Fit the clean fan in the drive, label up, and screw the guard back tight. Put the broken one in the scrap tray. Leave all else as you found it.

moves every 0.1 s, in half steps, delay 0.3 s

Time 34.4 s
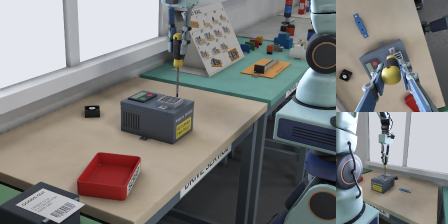C521 R510580590499600500580500440031e592486568

R502508499500384500500
R502508499500382500500
R503508501500384500500
R501508502500386500500
R501508502500384500500
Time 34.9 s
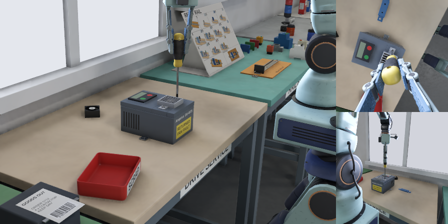C521 R511580590500600500597500524031e593486569

R501508502500382500500
R501508502500382500500
R501508502500384500500
R501508502500384500500
R501508502500384500500
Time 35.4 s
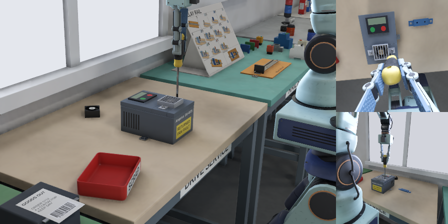C521 R511580590500600500525500597031e593486569

R499508503500384500500
R499508503500384500500
R499508503500384500500
R499508503500384500500
R498508501500384500500
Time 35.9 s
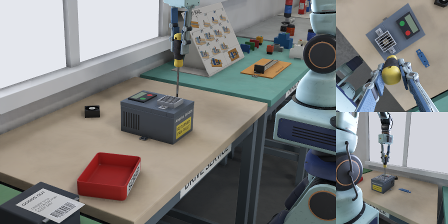C521 R511580591500600500426500568031e594486570

R496508502499384498500
R496508502499384498500
R498508501500384500500
R499506498500396500500
R500496500500460500500
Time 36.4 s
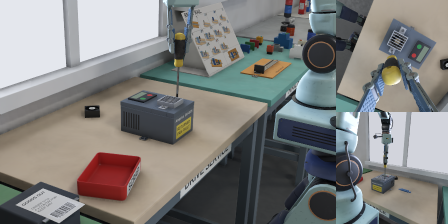C521 R511580591500600500406500467031e593486571

R501484502499534498500
R503484501500582500500
R504496498500606500500
R504502498500616500500
R504500498500618500500
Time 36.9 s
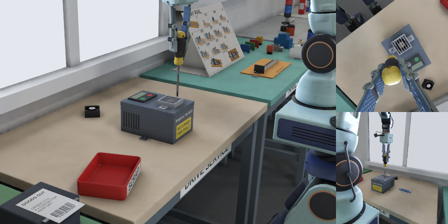C521 R511578591500600500420500439031e594486571

R504500498500618500500
R501500497499618498500
R501500497499618498500
R501500497500618500500
R500500496500618500500
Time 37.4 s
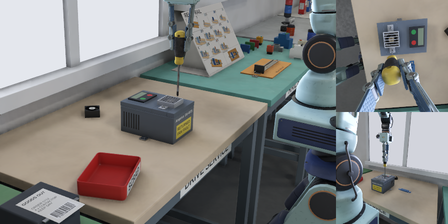C521 R512578591500600500410500543031e595486570

R498500496500618500500
R497502499500618500500
R497502499500616500500
R497500499500618500500
R497500499500618500500
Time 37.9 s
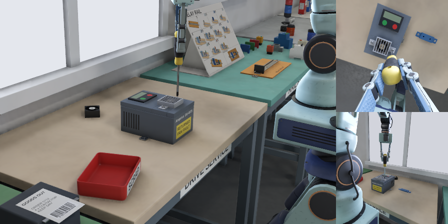C521 R511578590500600500500500600031e594486569

R497500499500618500500
R498500501500618500500
R498500501500618500500
R498500501500618500500
R498500501500618500500
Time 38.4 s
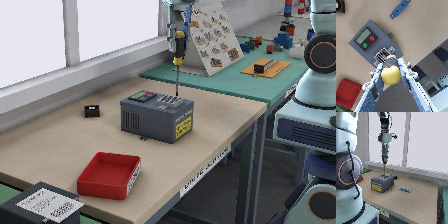C521 R511578590500600500590500543031e593486569

R499502503500610500500
R499508503500570500500
R500514500
R500512500
hold
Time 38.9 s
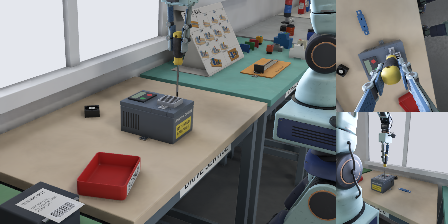C521 R510579590500600500582500443031e593486568

hold
R500508500499452498500
R499508498500404500500
R501508497500388500500
R501508497500384500500
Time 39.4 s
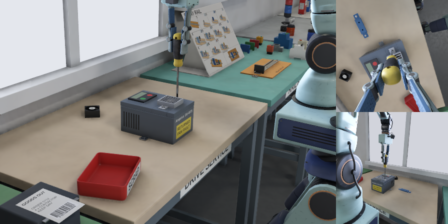C521 R510580590499600500583500444031e592486568

R502508499500384500500
R502508499500384500500
R502508499500384500500
R501508502500384500500
R501508502500382500500
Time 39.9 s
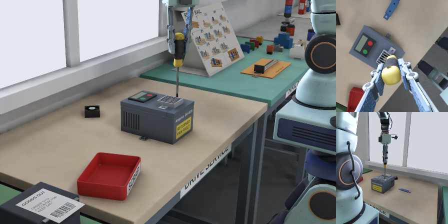C521 R511580590500600500590500544031e593486569

R501508502500384500500
R501508502500384500500
R501508502500384500500
R501508502500384500500
R499508503500384500500
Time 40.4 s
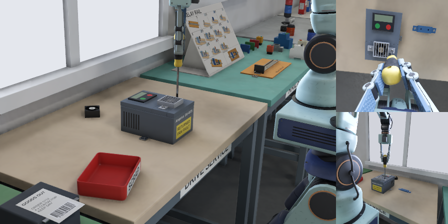C521 R511580590500600500503500600031e593486569

R499508503500384500500
R498508501500384500500
R498508501500384500500
R498508501500386500500
R498508501499384498500
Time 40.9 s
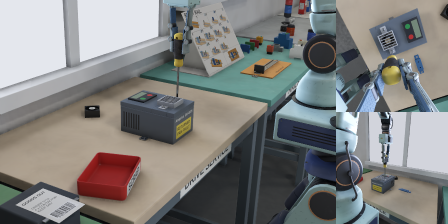C521 R511580591499600500413500550031e594486570

R498508501500382500500
R498508501500384500500
R497506499500396500500
R498494501499460498500
R500484500499532498500
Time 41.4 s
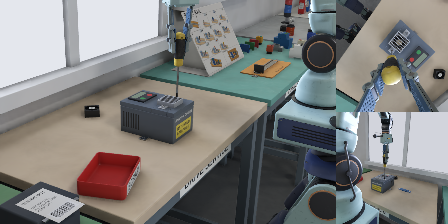C521 R511580591499600500415499447031e594486571

R504486500500582500500
R506496499502606499500
R504500498502616499500
R502500499500618500500
R501500497500616500500
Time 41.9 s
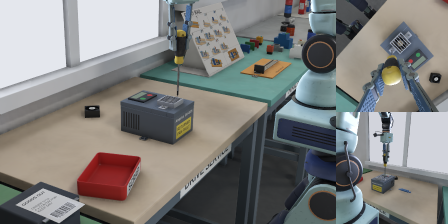C521 R511578591500600500410500457031e594486571

R501500497500618500500
R501502497500618500500
R501502497500618500500
R498500496500618500500
R498500496500618500500
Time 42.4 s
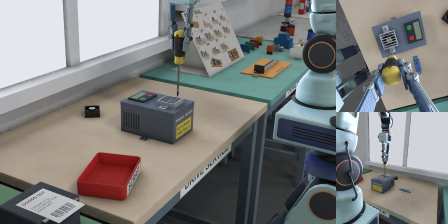C521 R512578591500600500422500563031e594486570

R499500498500618500500
R499500498500616500500
R497500499500616500500
R497500499500618500500
R497500499500618500500
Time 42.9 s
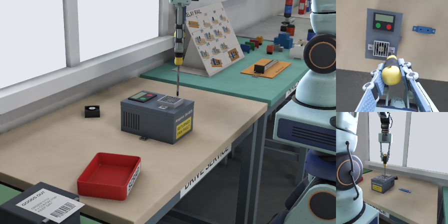C521 R511578590500600500523500597031e594486569

R498500501500620500500
R496502502500618500500
R496502502500618500500
R499500503500618500500
R499500503500610500500
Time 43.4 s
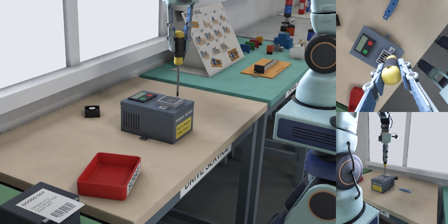C521 R511578590500600500598500522031e593486569

R500508500500568500500
R500514500502524499500
R500510500
R501506502500500500500
hold
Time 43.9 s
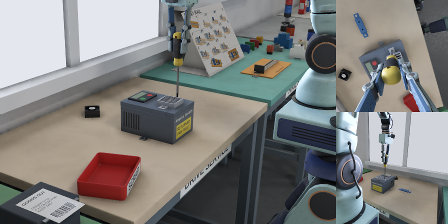C521 R510580590500600500580500440031e592486568

hold
R499508498500450500500
R499508498500402500500
R499508498500386500500
R501508497500386500500
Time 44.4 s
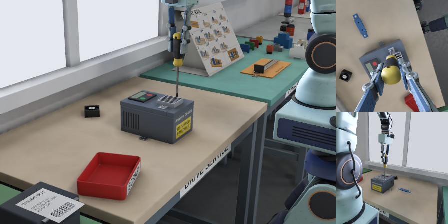C521 R510580590500600500582500443031e592486568

R502508499500384500500
R502508499500382500500
R501508502500382500500
R501508502500384500500
R501508502500386500500
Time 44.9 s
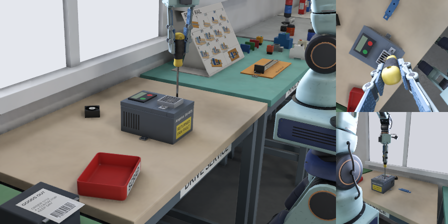C521 R511580590500600501590500544031e593486569

R501508502500384500500
R501508502500384500500
R501508502500384500500
R501508502500382500500
R499508503499384498500
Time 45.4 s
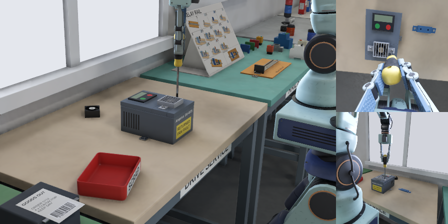C521 R511580590500600500504500600031e594486569

R499508503499384498500
R499508503500384500500
R500508500500384500500
R498508501500384500500e498502514
R498508501499384498500
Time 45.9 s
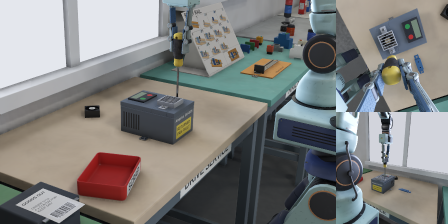C521 R511580591500600500413500550031e594486570

R499508503499384498500
R498508501500384500500
R498506501500398500500
R498496501502462499500
R500484500502532499500
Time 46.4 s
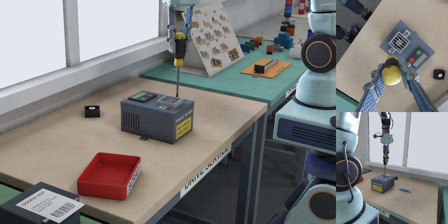C521 R511580591499600500415499447031e594486572

R504484500502578499500
R506496499500600500500
R502502499500608500500
R501502497500610500500
R503500497500608500500
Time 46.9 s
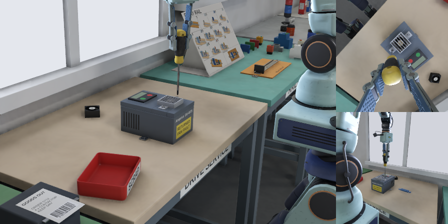C521 R511577591500600501410500456031e594486572

R504500498500608500500
R502500499500608500500
R499502498500610500500
R499500498500612500500
R499500498500608500500
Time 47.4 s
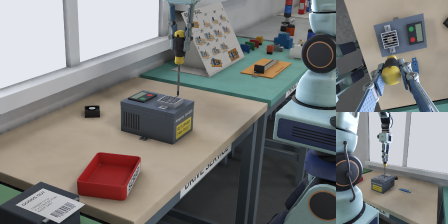C521 R512578591500600500416500554031e595486571

R498500496500608500500
R498502496500610500500
R499502498500610500500
R499502498500602500500
R500508500500564500500
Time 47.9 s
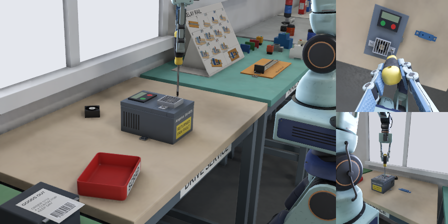C521 R511578590500600500505500600031e594486570

R498514501
R500510500500504500500
hold
hold
R500508500500456500500
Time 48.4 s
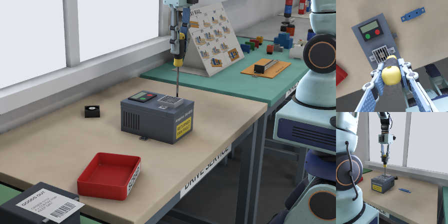C521 R511580590500600500560500580031e594486570

R501508502500414500500
R501508502499398498500
R499508503499396498500
R501508502500398500500
R501508502498398501500
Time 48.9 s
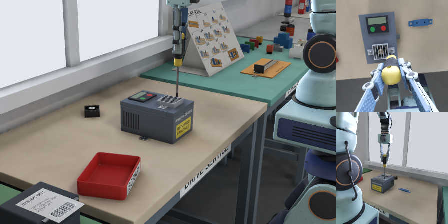C521 R511580590500600500524500597031e594486570

R501506502500396500500
R498506501499396498500
R498508501499396498500
R499508503500396500500
R501508502498396501500
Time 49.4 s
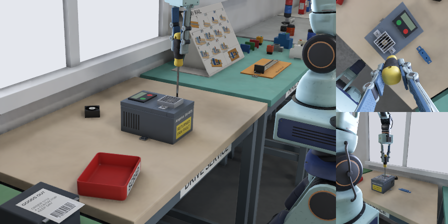C521 R511579591500600500435499576031e594486570

R499508503499396498500
R498508501499396498500
R498508501500404500500
R500508500500440500500
hold
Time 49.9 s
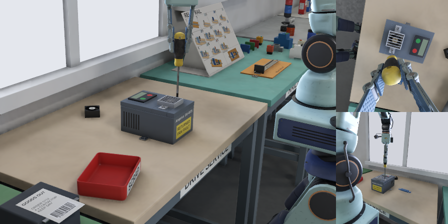C521 R511579591500600500401500489031e594486572

R500508500499494498500
hold
hold
R500494500
R500482500500508500500
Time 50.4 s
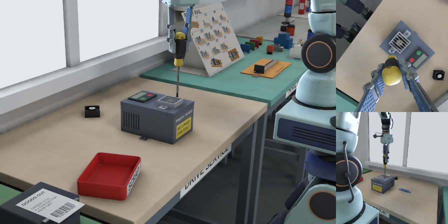C521 R511579591500600500411500455031e594486572

R502476499500544500500
R504478498500584500500
R501486497500604500500
R498492495499606498500
R494496487499606498500
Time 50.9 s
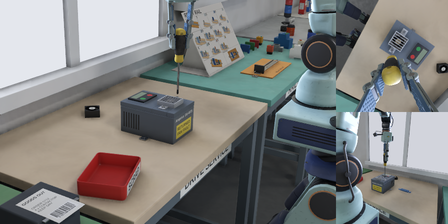C521 R511576591500600500403500477031e594486571

R490500478502606499500
R486500469502606499500
R481500463500606500500
R477500458500608500500
R476500456500608500500
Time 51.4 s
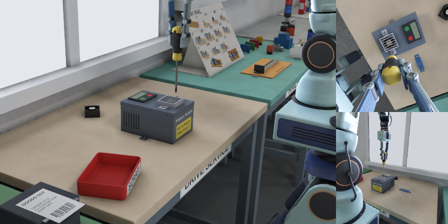C521 R510574587500600500428500570031e594486570

R477500458498608501500
R478498462499608503500
R481498467500606500500
R484502474500606500500
R489506485500606500500
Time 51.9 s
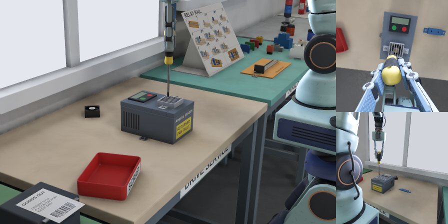C521 R503574576500600500522500598031e590487569

R495510494500608500500
R497514499498606501500
R498516501500606500500
R498514501500608500500
R498514501501600502500
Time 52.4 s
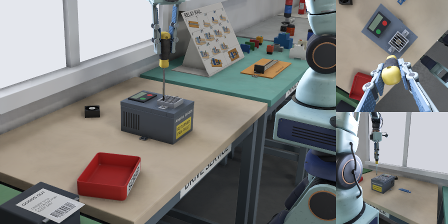C521 R500576571500600500594500533031e586488568

R500516500500560500500
R500516500500522500500
R500512500
hold
hold
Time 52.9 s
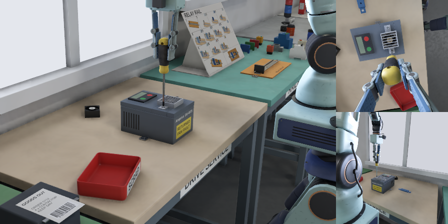C521 R500580571500600500590500457031e585488567

hold
R500508500502450499500
R499510498502402499500
R500510500500388500500
R500510500500386500500
